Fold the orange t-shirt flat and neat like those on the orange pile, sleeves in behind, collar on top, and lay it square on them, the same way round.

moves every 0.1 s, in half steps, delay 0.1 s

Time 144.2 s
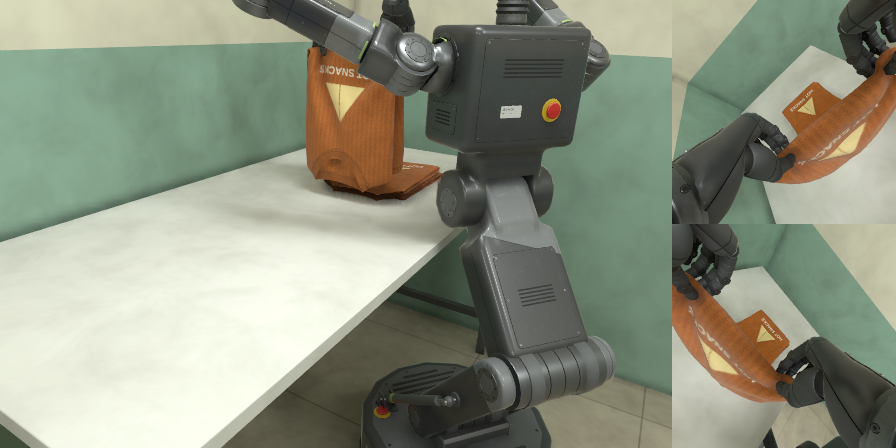C522 R535519588496599488529513595004t512539623i522557626m504558625r487554622l472553609e601467605 L494519612492599490437487423003t520459623i521440625m504442625r487447622l472445609e465485527

R494498486e483510494 L497498492
R499498493499502502500 L502498496499502502500
hold
hold
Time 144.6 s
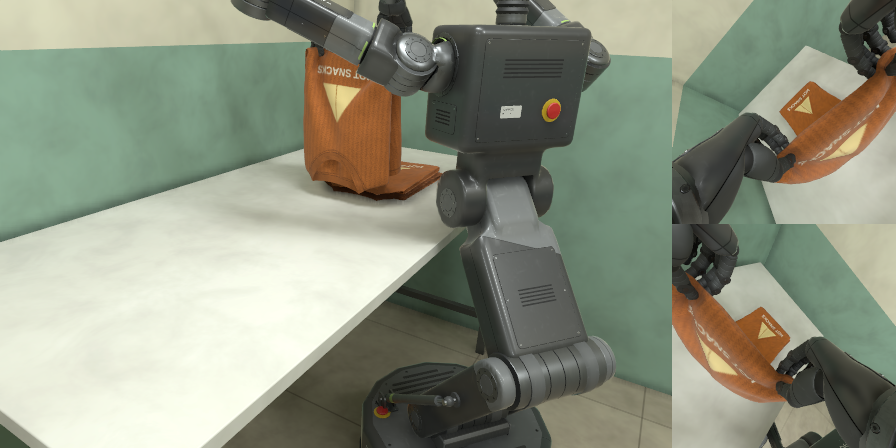C522 R533519586495599487532514594004t512539623i522557626m504558625r487554622l472553609e598468604 L493519611491599489435486425003t520459623i521440625m504443625r487447622l472445609e465486527

R506502505e502496496 L506500505
R512508512e511486496 L509508513e504494506
R514514521e520480496 L514514521
R517516524e521480497 L518516522
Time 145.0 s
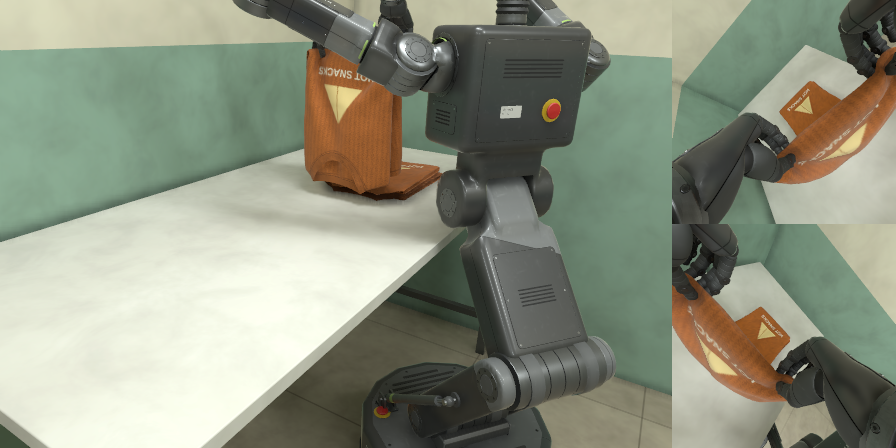C522 R534521588495599487532514594004t512539623i522557626m504558625r487554622l472553609e599467604 L494521613491599489435486425003t520459623i521440625m504443625r487447622l472445609e465485528

R521516526e520486501 L519518525
R521518526e517496511 L521518526
R521520526 L520520528
R520522528 L520520528
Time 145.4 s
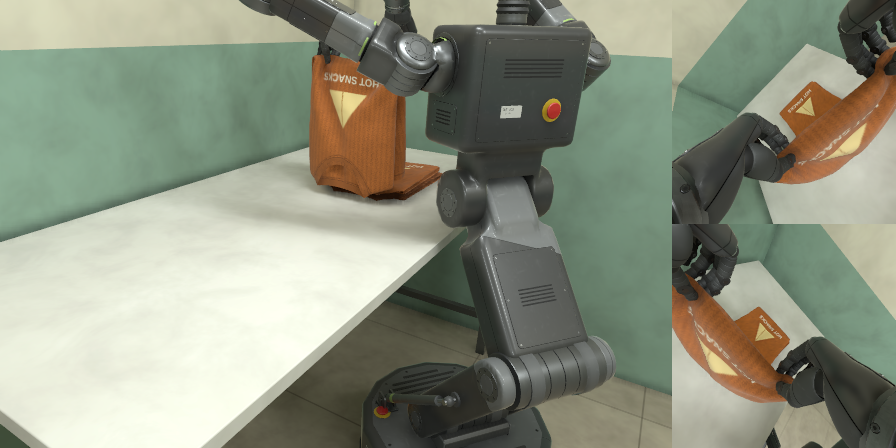C522 R538526594495599487532514594004t512539623i522557626m504558625r487554622l472553609e605464606 L498526619491599489435486425003t520459623i521440625m504443625r487447622l472445609e467483534

R523522529 L521522530
R522524531 L522522531
R524524532e515522532 L524524532
R524526532 L524524532
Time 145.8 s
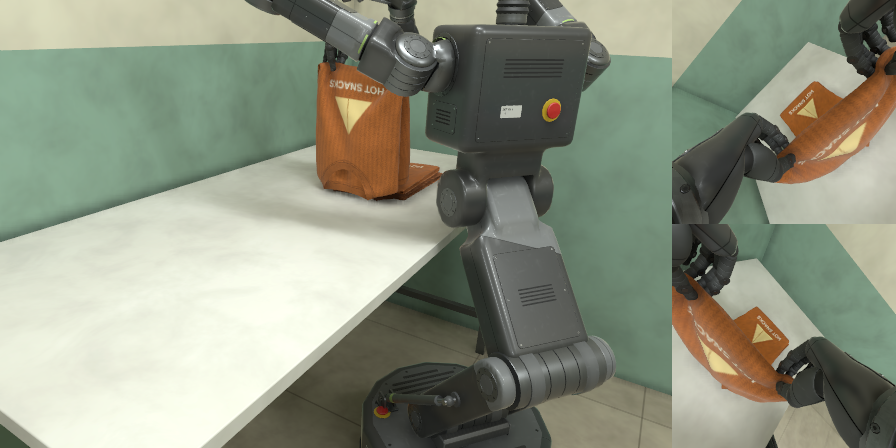C522 R542531600495599487532514594004t512539623i522557626m504558625r487554622l472553609e608466610 L502530625491599489435486425003t520459623i521440625m504443625r487447622l472445609e468483539

R526528533 L526528533
R526528533 L526528533e513498533
R526530533e520526532 L527528536e515498537
R527530536 L527530536e514502538
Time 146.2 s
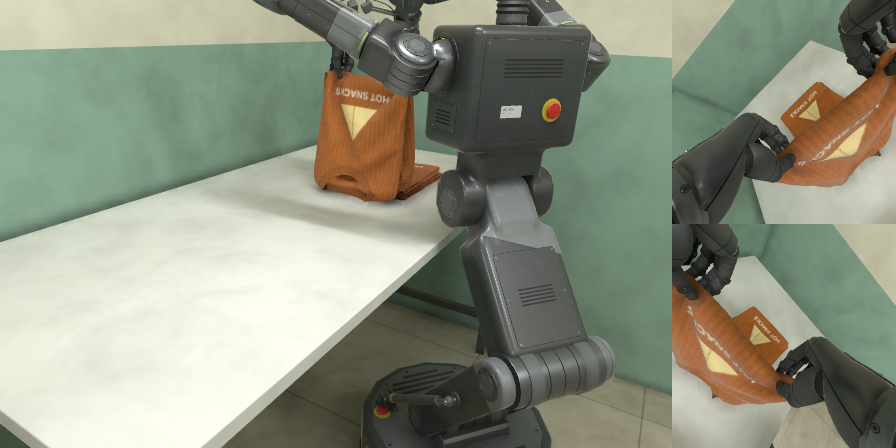C522 R547537607495599487532514594004t512539623i522557626m504558625r487553622l472553609e613470617 L506537632491599489435486425003t520459623i521440625m504443625r487447622l472445609e470483547

R528532538 L527532536e514508540
R528532538 L526534537e514512540
R529534537 L528534538e517510542
R529536537 L528536538m500505498e519512543
